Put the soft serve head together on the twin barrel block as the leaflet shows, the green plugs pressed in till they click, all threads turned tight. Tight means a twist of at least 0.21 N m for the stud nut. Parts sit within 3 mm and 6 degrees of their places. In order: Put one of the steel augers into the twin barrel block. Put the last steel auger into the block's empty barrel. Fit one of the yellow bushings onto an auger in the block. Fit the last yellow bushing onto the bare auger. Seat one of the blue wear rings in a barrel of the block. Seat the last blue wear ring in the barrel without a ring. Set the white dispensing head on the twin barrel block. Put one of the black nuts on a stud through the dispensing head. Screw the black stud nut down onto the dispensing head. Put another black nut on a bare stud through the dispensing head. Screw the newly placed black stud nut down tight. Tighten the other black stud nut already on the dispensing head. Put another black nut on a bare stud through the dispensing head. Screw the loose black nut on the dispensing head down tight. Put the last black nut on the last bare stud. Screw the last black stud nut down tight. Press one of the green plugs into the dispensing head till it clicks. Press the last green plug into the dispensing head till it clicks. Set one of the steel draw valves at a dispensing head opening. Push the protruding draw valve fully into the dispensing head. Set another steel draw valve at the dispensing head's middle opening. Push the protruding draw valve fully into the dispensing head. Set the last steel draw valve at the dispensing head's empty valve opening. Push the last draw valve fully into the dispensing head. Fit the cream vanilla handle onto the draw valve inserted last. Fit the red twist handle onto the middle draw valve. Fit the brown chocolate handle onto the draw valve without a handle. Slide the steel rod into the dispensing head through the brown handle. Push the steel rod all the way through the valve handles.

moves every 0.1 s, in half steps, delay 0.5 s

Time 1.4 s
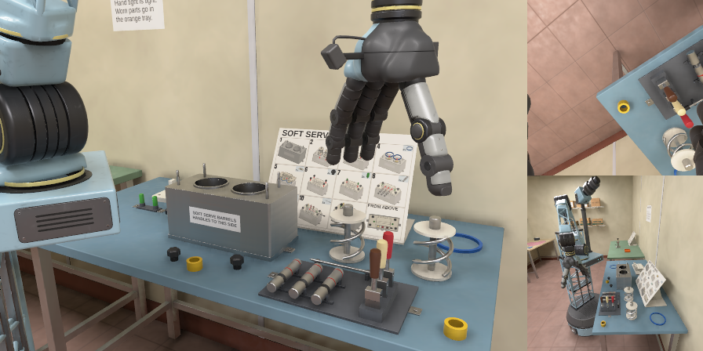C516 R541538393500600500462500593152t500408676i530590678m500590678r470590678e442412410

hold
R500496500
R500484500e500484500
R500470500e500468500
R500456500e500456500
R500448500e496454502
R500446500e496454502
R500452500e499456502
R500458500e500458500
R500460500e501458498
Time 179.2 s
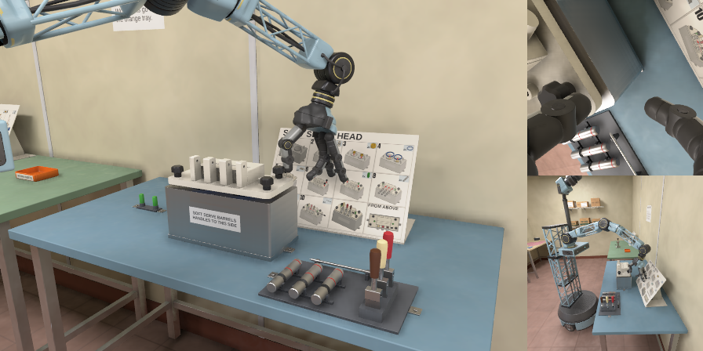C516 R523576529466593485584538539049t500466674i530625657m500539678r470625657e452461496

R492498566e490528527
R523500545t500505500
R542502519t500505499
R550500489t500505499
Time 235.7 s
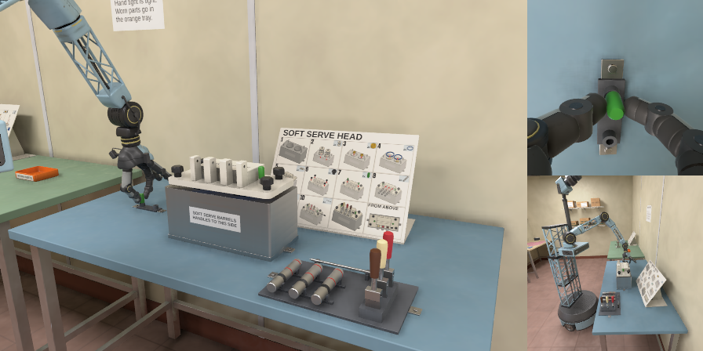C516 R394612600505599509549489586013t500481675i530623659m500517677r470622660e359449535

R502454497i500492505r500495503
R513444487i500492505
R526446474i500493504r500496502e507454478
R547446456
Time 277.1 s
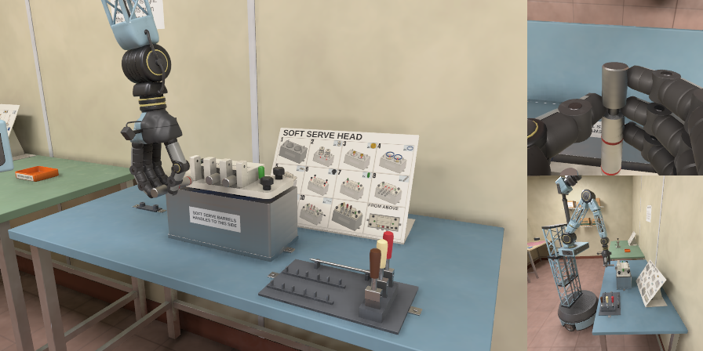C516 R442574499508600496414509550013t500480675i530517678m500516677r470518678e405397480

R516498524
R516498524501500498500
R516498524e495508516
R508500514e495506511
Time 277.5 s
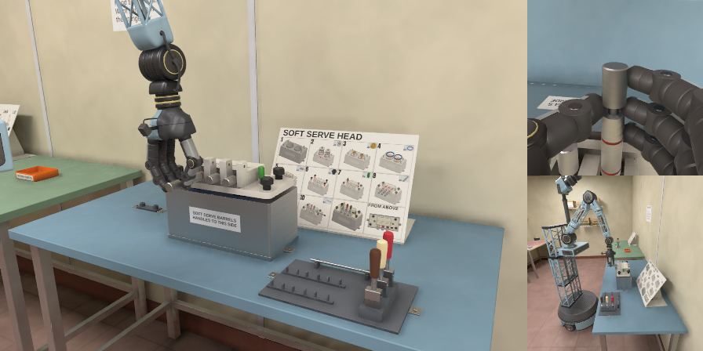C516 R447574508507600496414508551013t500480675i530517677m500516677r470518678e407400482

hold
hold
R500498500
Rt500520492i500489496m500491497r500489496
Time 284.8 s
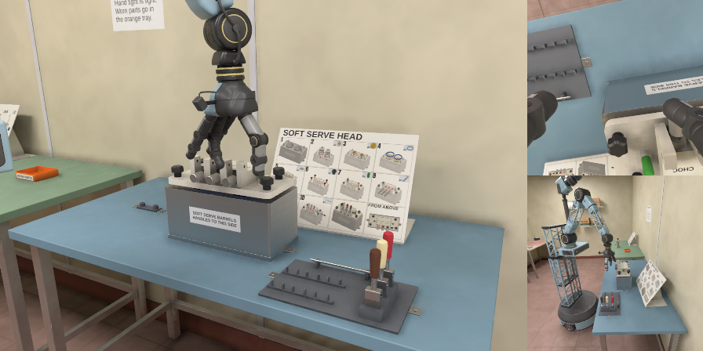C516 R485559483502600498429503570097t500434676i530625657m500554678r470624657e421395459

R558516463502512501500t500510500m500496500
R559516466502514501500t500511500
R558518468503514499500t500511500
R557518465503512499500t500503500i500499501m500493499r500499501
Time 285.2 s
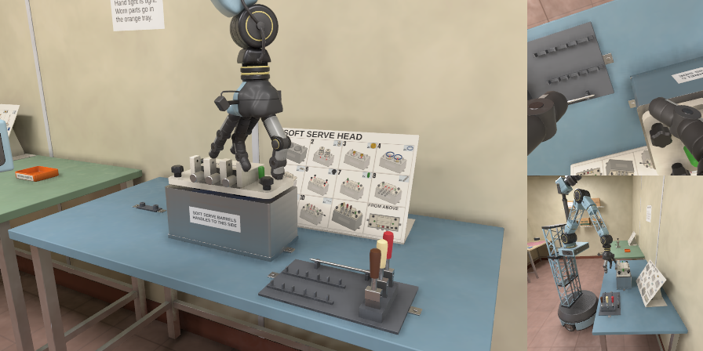C516 R499559475500600500437501577070t500446676i530625657m500539678r470624657e430399455

R556520464502512501500t500510498i500495504m500481495r500495505
R557520465502512501500t500502500i500500499m500501500r500501500
R557520465503512499500t500503500i500502498
R557520465503514499500
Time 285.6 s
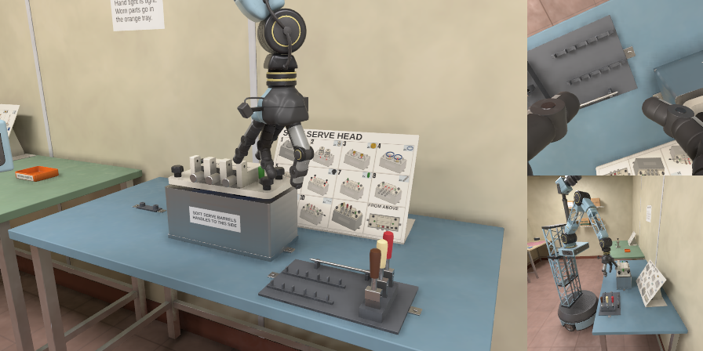C516 R512562468499600501444499583055t500457676i530625657m500536678r470624657e439405452

R557518465503514499500
R557520465502512501500e536538487
R557520465502512501500e536538487
R557520465503512499500e536538485
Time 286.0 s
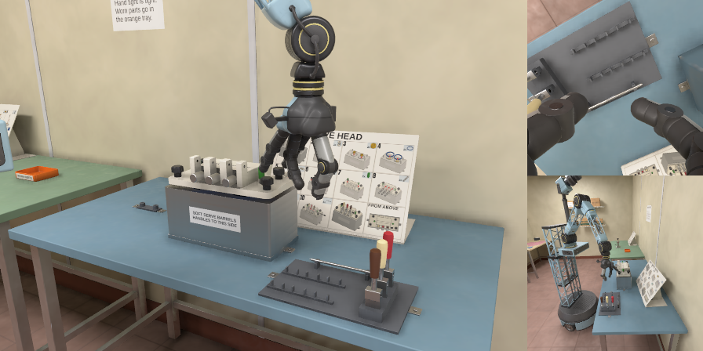C516 R523566461498600503452497587046t500462675i530623658m500531677r470624658e447412448

R557520465503512499500
R557520465503512499500
R557518465503514499500
R554518467503512499500
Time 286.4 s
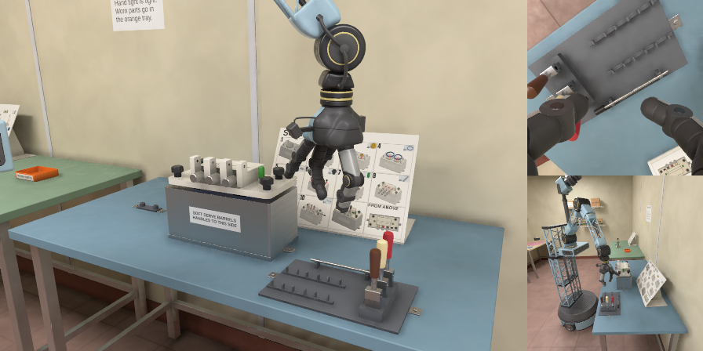C516 R535570454498600504460495592049t500463676i530625656m500535678r470624658e455420445

R548518469503512499500
R536512480501508498500
R516506489
R503500499
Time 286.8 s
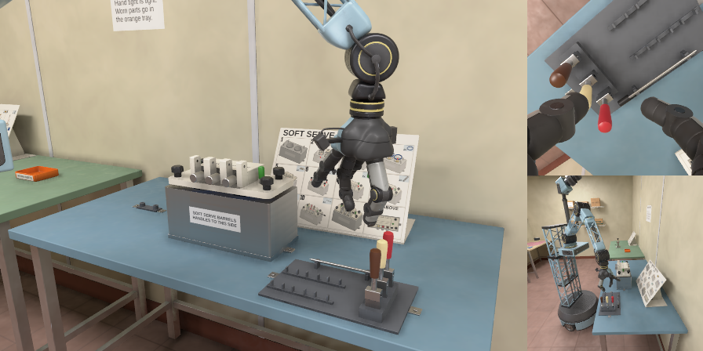C516 R546574448497600506468493594049t500463676i530625656m500535678r470624658e461426442

hold
hold
hold
R497518501t500501500m500499500
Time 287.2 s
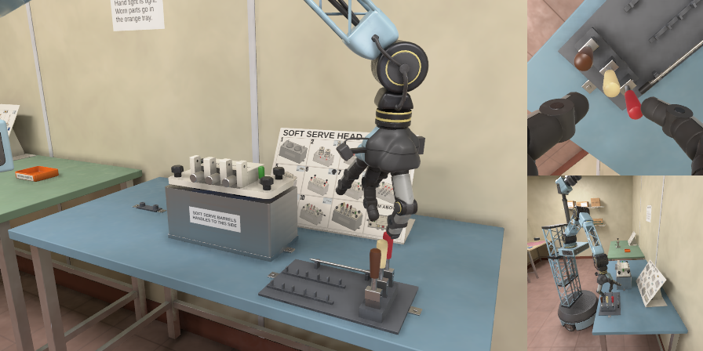C516 R555577443498600508475492596049t500463676i530625656m500535678r470624658e467435438

R497538501500498500500t500505500m500495500
R499548502t500508500m500492500
R501540503t500510500m500490500
R499534502t500511500m500489500
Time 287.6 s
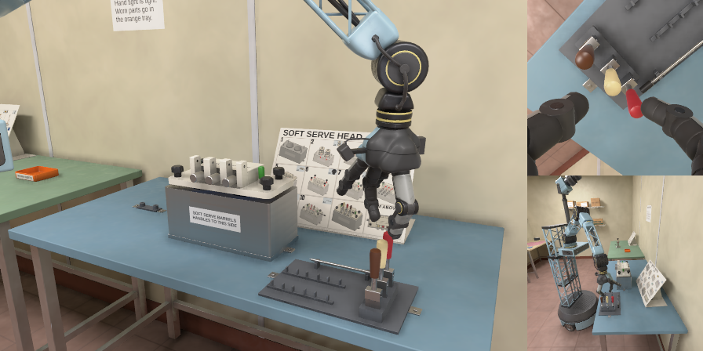C516 R555577443498600507474492596049t500463676i530625656m500535678r470624658e467434438

R500532500t500511500m500489500
R500522500t500505500m500497500r500501499
Rt500507498i500497503m500489496r500499500
Rt500515494i500493506m500475489r500496503
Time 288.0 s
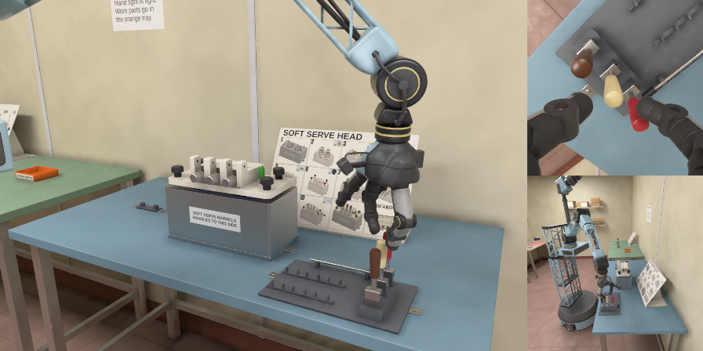C516 R555585443498600507474492596034t500470676i530625656m500528678r470624658e470439438

Rt500525489i500493506m500463481r500494505
Rt500526488i500492506m500463480r500494505
Rt500526488i500492506m500463480r500495504
R500494500i500492506r500496503
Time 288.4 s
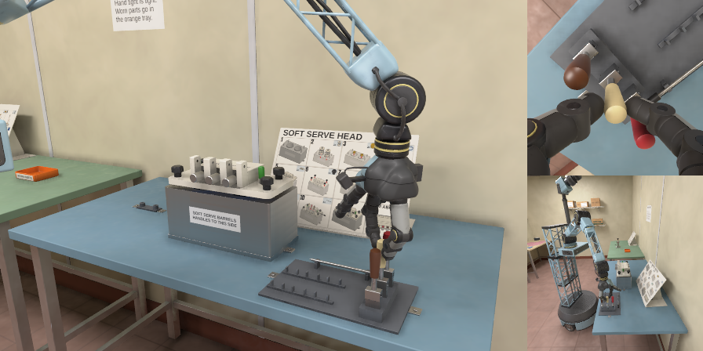C516 R555590443498600507474492596017t500478675i530625657m500519677r470622659e471442437

R500476500i500492505r500496503e492486505
R497454501i500492505e484472507
R490442508i500492505e477460507
R479442518i500492505e472454511
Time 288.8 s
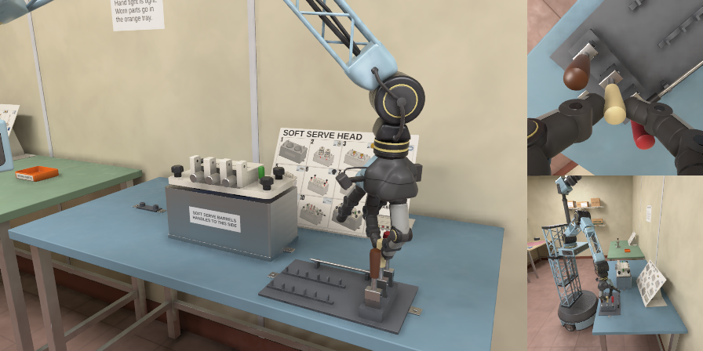C516 R555590443498600507474492596013t500480675i530615665m500516677r470613667e471442437

R459444536i500493504r500499501e463444522
R440442554e450434530
R428440566e443430535
R425440566e440432535
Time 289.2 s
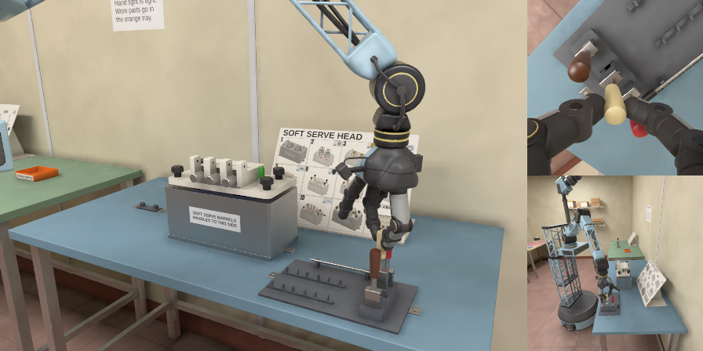C516 R554582443499600508474492596013t500480675i530605671m500516677r470609670e468437438

R422442567i500498501e437436533
R422440567e435438532
R423440570e433442531
R424440568
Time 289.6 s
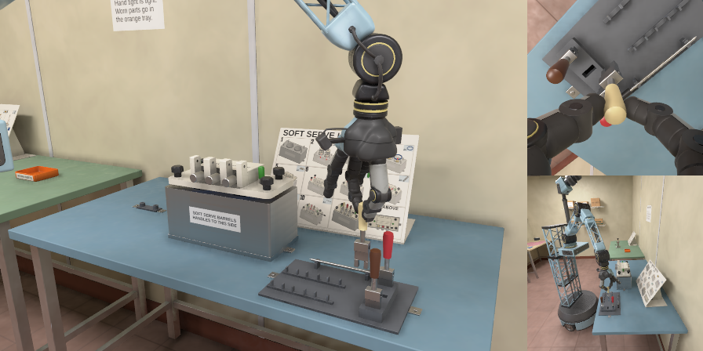C516 R545572452499600508474492596013t500480675i530599675m500516677r470607671e462427442

R424442568
R424438568
R424438568
R424440568
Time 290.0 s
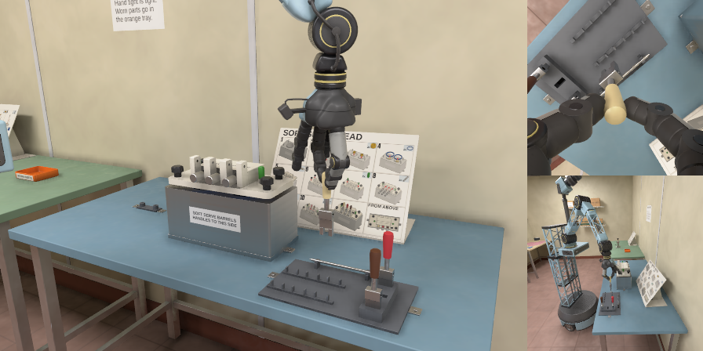C516 R527558467499600507474493596013t500480675i530597676m500516677r470606671e444410450

R424442568
R424442568
R422440567e429466512
R422442567
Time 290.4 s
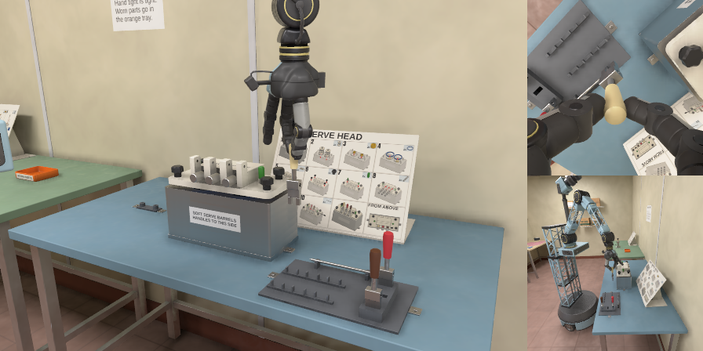C516 R511546481499600507474493596013t500480675i530597676m500516677r470606671e429399454

R420450570499500502500
R419462572
R417476575
R414488576
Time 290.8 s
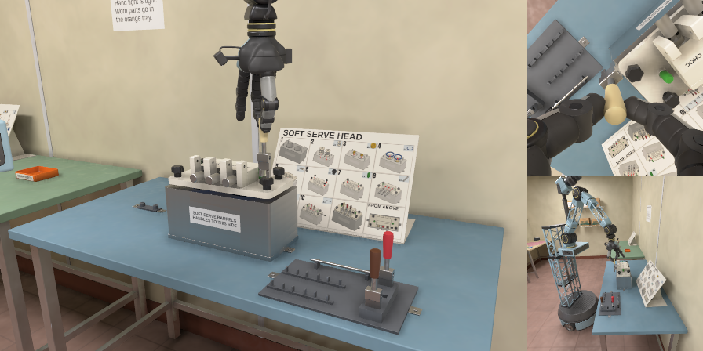C516 R495534495499600507473493596013t500480675i530597676m500516677r470606671e414390456

R413500575
R419506572
R435514558
R454520540
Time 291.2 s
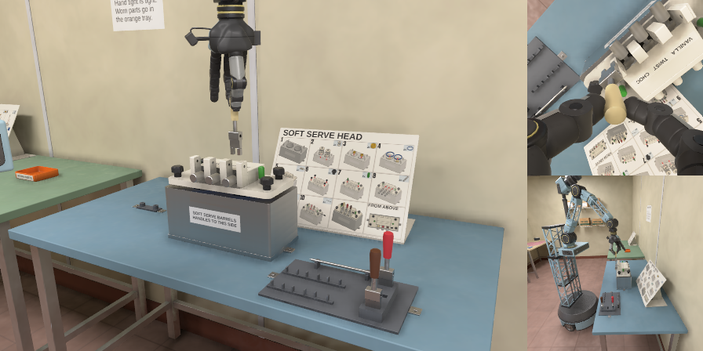C516 R478526510498600507474493596013t500480675i530597676m500516677r470606671e402385457

R477516518
hold
hold
hold
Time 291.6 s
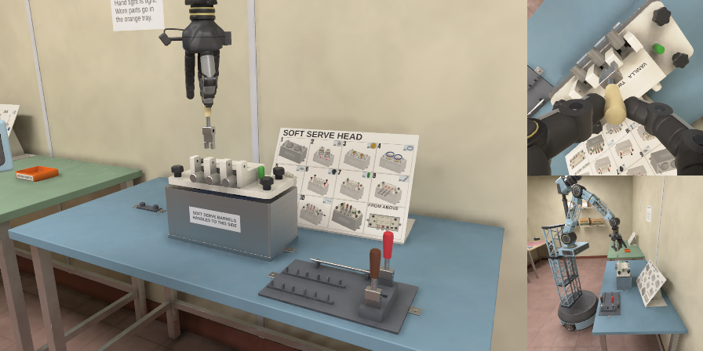C516 R461527524498600506474493596013t500480675i530597676m500516677r470606671e395384461

R502514501499498502500
R502528501
R502538501
R500536500
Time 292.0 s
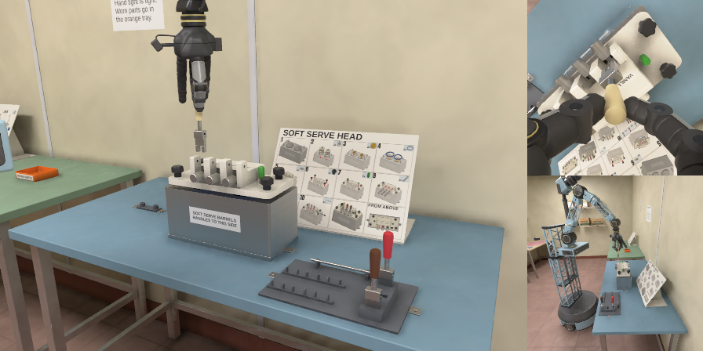C516 R458529526498600507474493596013t500480675i530597676m500516677r470606671e395385462

R500538500
R500540500e512514522
R501538498e512514522
R498532499e511512516
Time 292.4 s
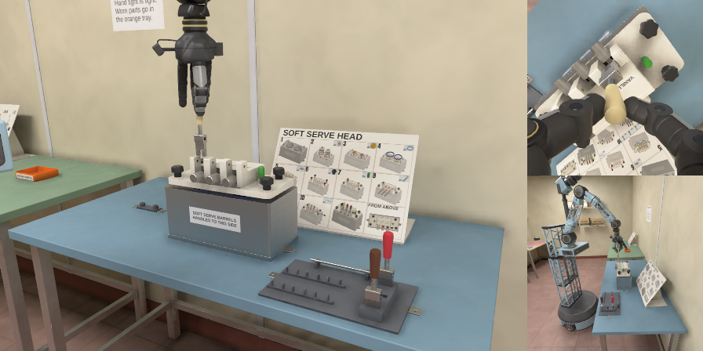C516 R459534527497600506473494596013t500480675i530597676m500516677r470606671e398387465

R500528500e513512513
R500528500e511512512
R500516500
hold
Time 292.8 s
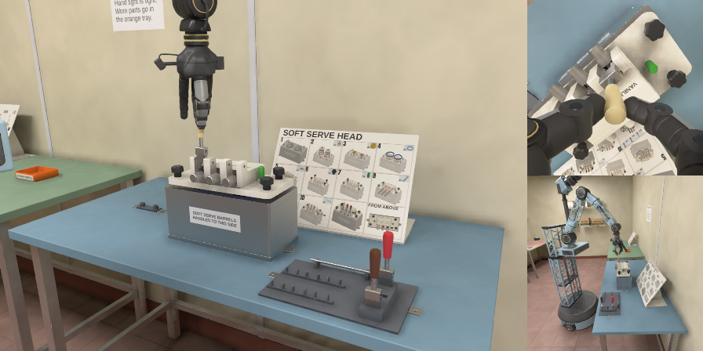C516 R459542527497600506473494596013t500480675i530597676m500516677r470606671e401390469

hold
hold
hold
R500500500500502500500t500520491m500471486r500501499
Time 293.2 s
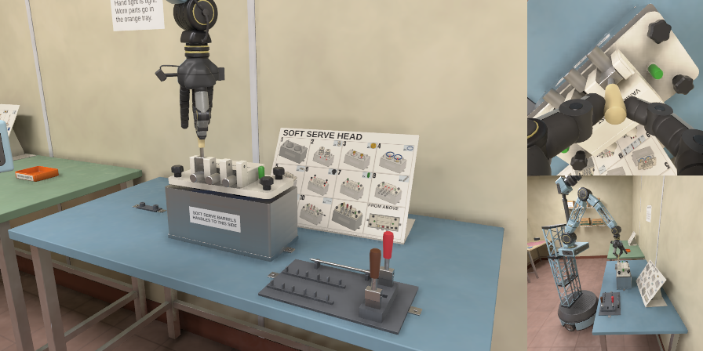C516 R459547527497600506473494596013t500480675i530597676m500516677r470606671e403392471

Rt500507498m500490497
Rt500499500m500500501r500501500
Rm500500499
Rm500500499
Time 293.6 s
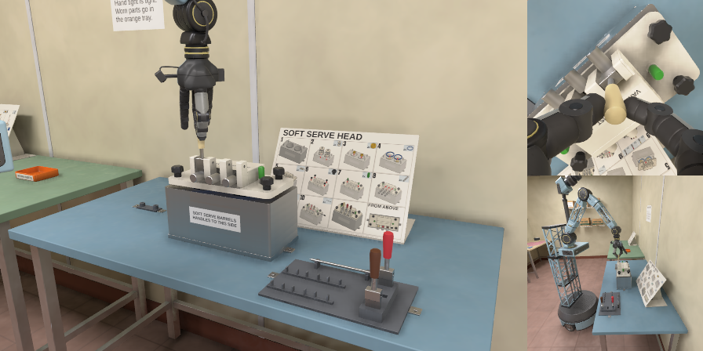C516 R459547527497600506473493596013t500480675i530597676m500516677r470606671e403392471

R500498500t500500499m500500499
R500496500t500497500m500502500r500499501
R501490498t500492500i500509495m500507500r500506496
R501470498t500488500i500516490m500512500r500512491
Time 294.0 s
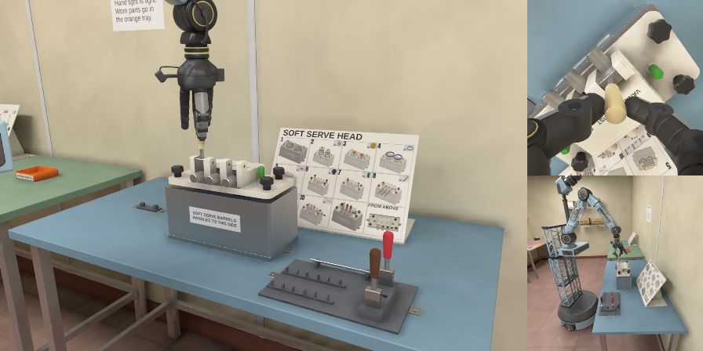C516 R459547527497600506474493596017t500478675i530597676m500518678r470605672e403392471

R508450495t500487501i500516490m500513501r500508494
R530448479t500491501i500516489r500513489
R555466457i500513490
R579488441t500498500i500509493m500502500r500510492
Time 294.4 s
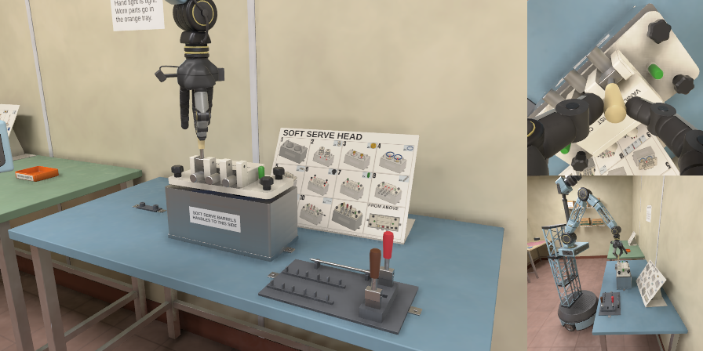C516 R459546527497600506474493596023t500475675i530599675m500521677r470608670e402391471

R588504435i500505496
R589520433i500502498m500501500r500508493
R589530433r500504496e557524496
R588538435i500501499e560528498
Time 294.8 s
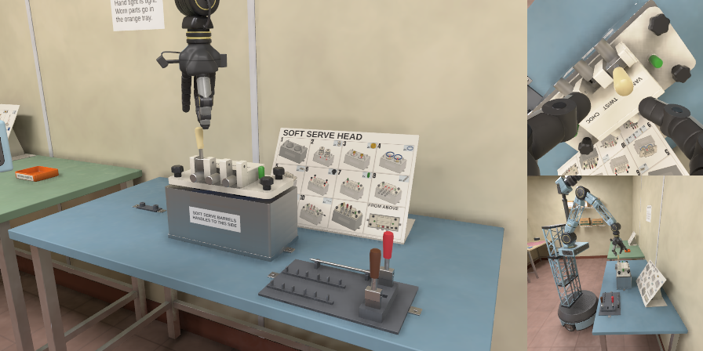C516 R464537522498600506473493596047t500464676i530619661m500534678r470616665e401388465

R587540437501500498500i500504496e563530494
R585540436i500504496r500504496
R586540434
R585542436
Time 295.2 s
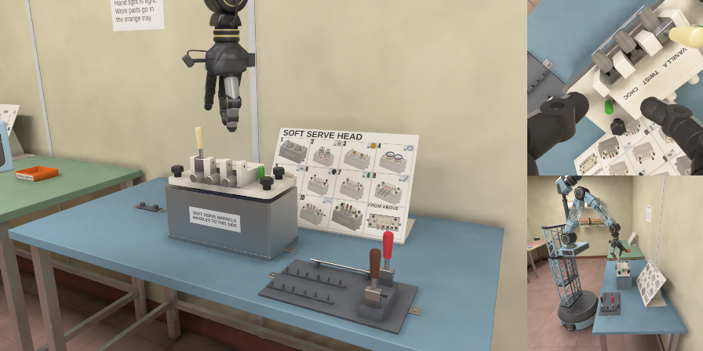C516 R483540509497600506474493596048t500463676i530622659m500535678r470624658e412392463

R584542437i500504496
R584542437
R585540436e564546481
R587540437e562548480
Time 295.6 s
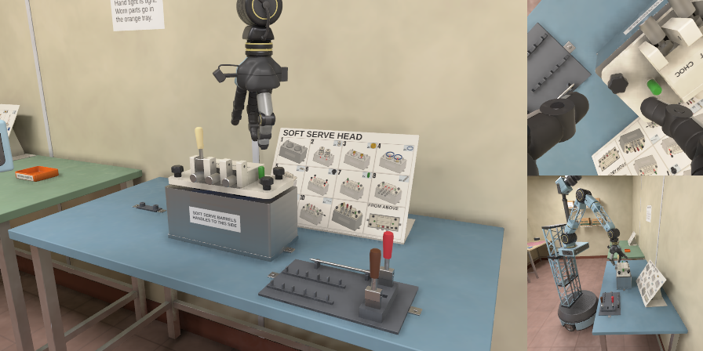C516 R501549496497600507473493596048t500463676i530622660m500535678r470621660e426399461

R586540438501502498500e562550477
R584542437e562554473
R585542436e561556470
R585542436e560560469
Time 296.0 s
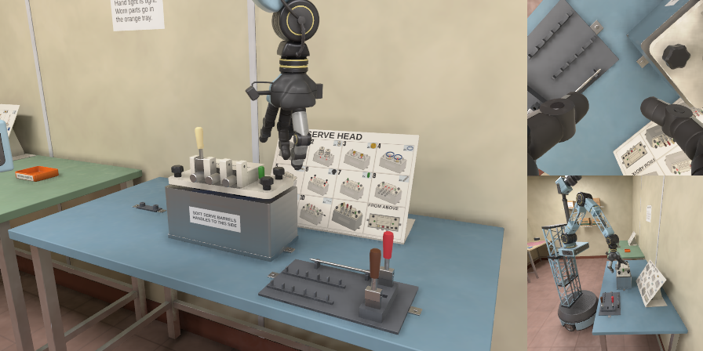C516 R519557483497600507473493596048t500463676i530622660m500535678r470622660e440408457

R584540437e556562467
R582540438e554564467
R578538443e547562466
R565532453e539554472
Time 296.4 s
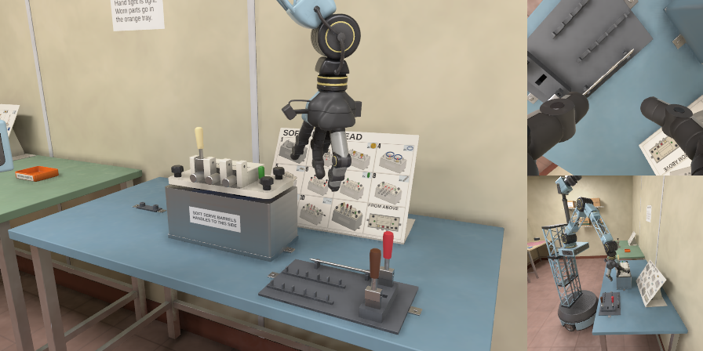C516 R537566470497600507474492596048t500463676i530622660m500535678r470622660e454420451

R546524465e527540479
R526510481e511520493
hold
hold
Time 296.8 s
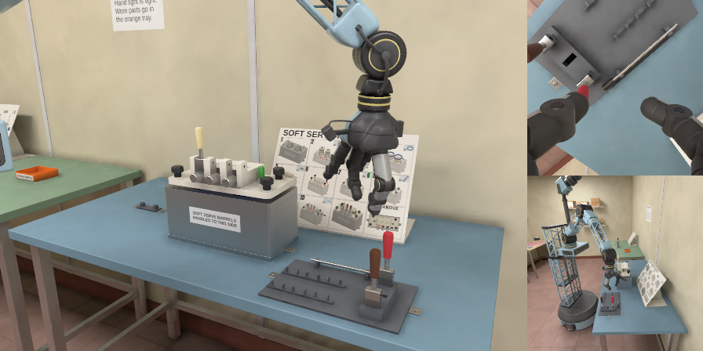C516 R554574457497600507474492596048t500463676i530622660m500535678r470622660e465434445

R497500501501500498500
hold
hold
hold
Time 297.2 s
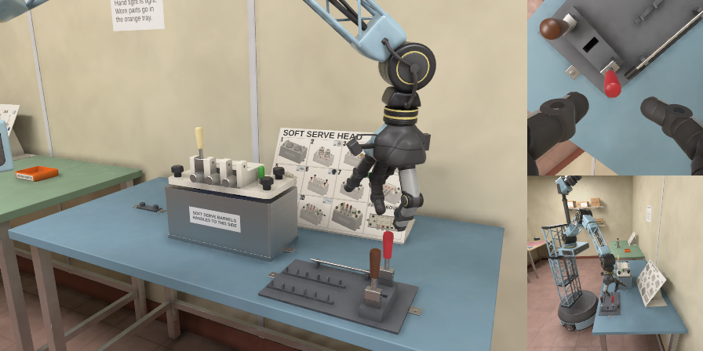C516 R561577452497600507474492596048t500463676i530622660m500535678r470622660e469440442

hold
R501498503
hold
hold
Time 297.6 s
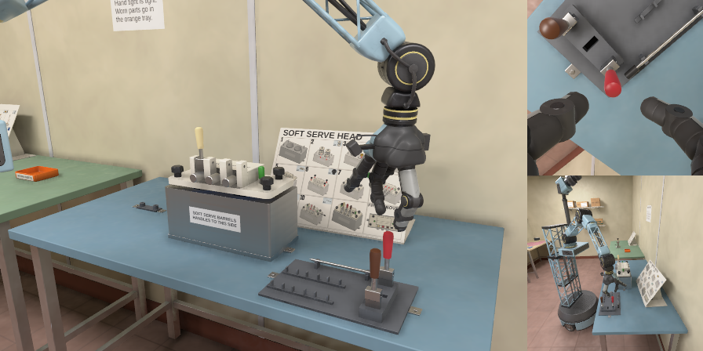C516 R560577452498600508474492596048t500463676i530622660m500535678r470622660e469440442

hold
R498520499500502500500t500502500i500503497m500498500r500503497
R498538499500504500500t500505500m500495500
R497546501t500509500m500492500
R499540502t500511500m500490500
R497534501t500512500m500489500
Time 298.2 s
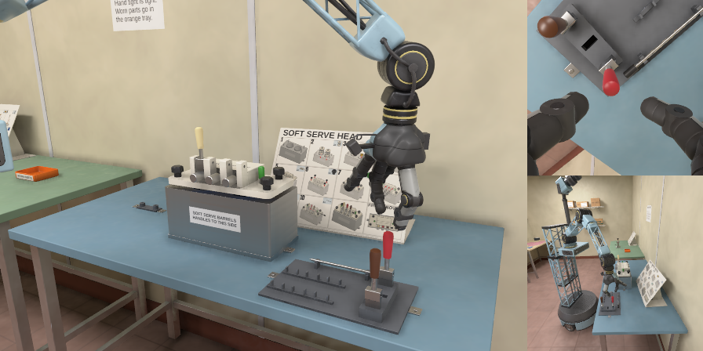C516 R560577453498600508474492596048t500463676i530622660m500535678r470622660e469439442

R500532500t500512500m500488500
R501522498t500503499m500495499r500503497
Rt500512496i500501499m500483493r500501499
R498500499t500520491i500498502m500469485r500498502
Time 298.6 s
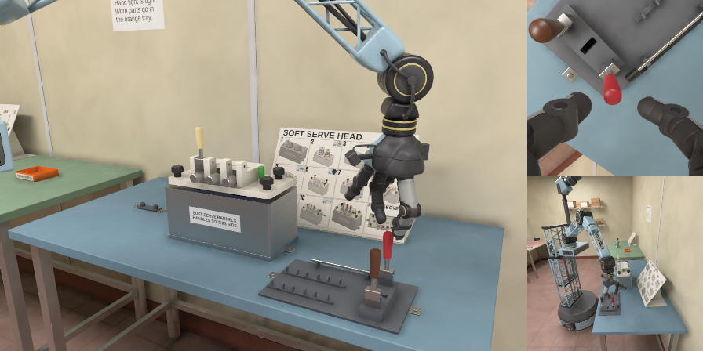C516 R560584453498600508476492597037t500469676i530621660m500529678r470621660e471444442

Rt500527487i500494504m500462479r500495504
Ri500493505r500493505
Ri500492506m500462479r500493505
R500498500t500526488i500492505r500492505
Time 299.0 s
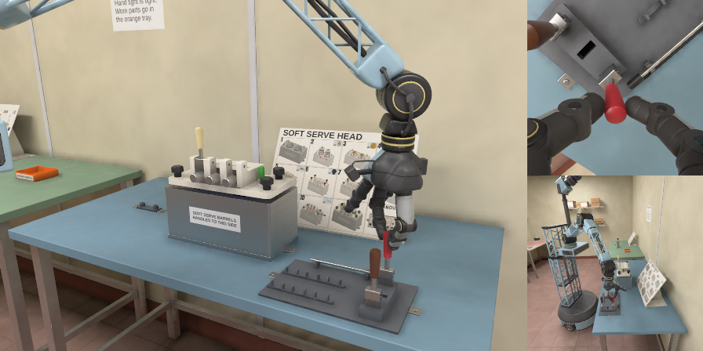C516 R560590453498600508476492597017t500478676i530621661m500519678r470620661e473447442

Ri500492505r500492505
R500486500r500492505
R500464500i500494504r500493504
R495446504
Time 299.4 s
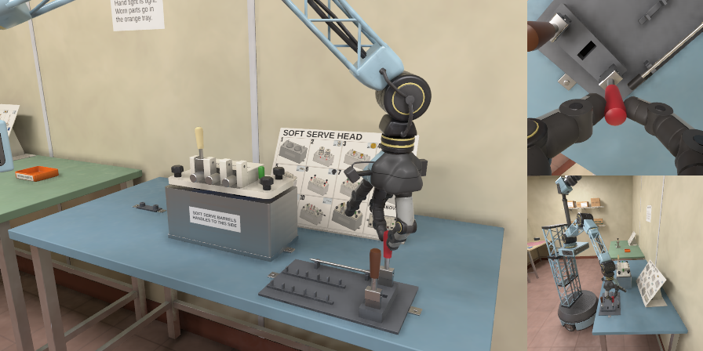C516 R560590453498600508476492597013t500481675i530613666m500517677r470613666e473447442

R486442510i500496502r500496502
R469442523i500500499r500496502
R447442540i500500499
R430440555i500497501r500497501e444426536
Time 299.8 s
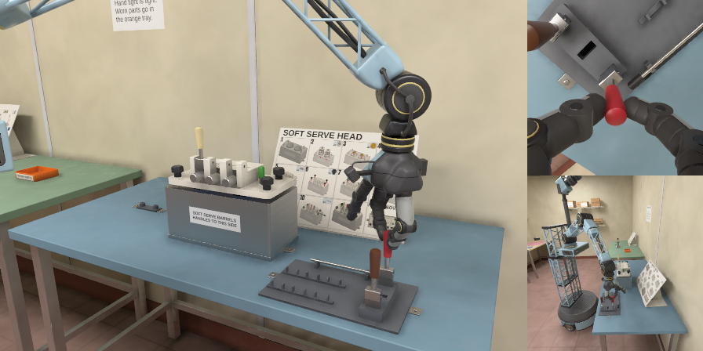C516 R560588453498600508476492597013t500481675i530605672m500517677r470604672e472445442

R422440560i500495502
R420438560i500494502r500498501
R421438559
R420436560
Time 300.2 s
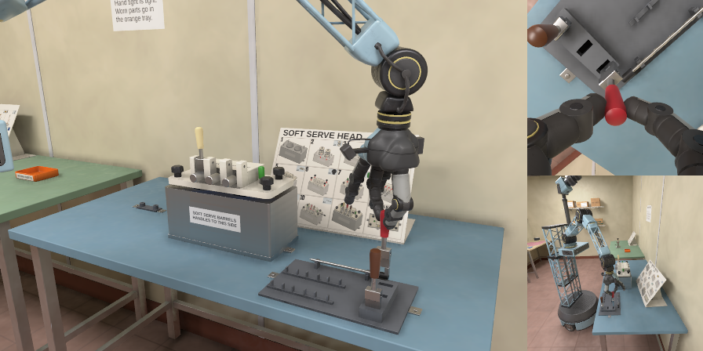C516 R556577456498600508476492597013t500481675i530601674m500517677r470599675e465433444

R421438561
R421438561
R420438560e427446525
R420438560
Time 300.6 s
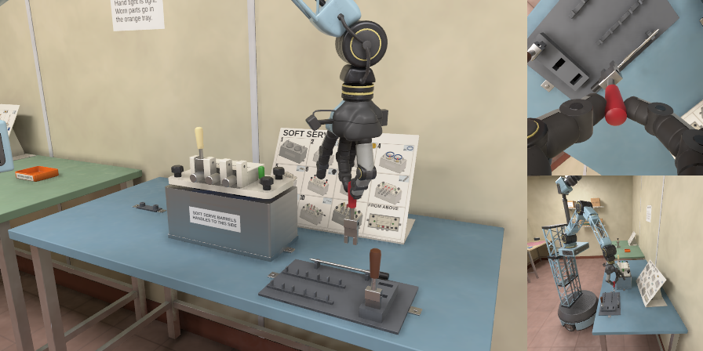C516 R540564468499600508476492597013t500481675i530595676m500517677r470596676e452418450

R421438561
R422438560
R422438560499498502500
R420438560
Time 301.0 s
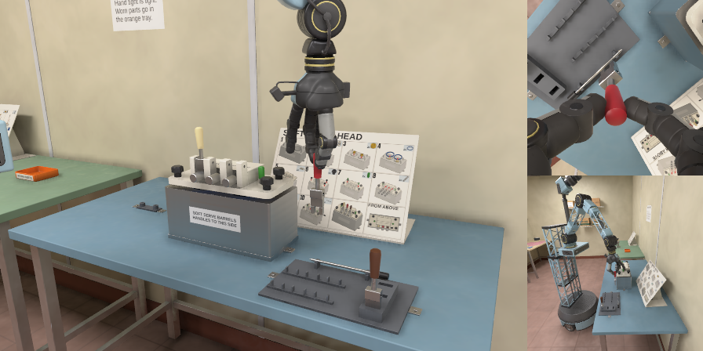C516 R523551480499600508476492597013t500481675i530594676m500517677r470596676e437405455

R418440562
R417448564
R414462566
R412480568
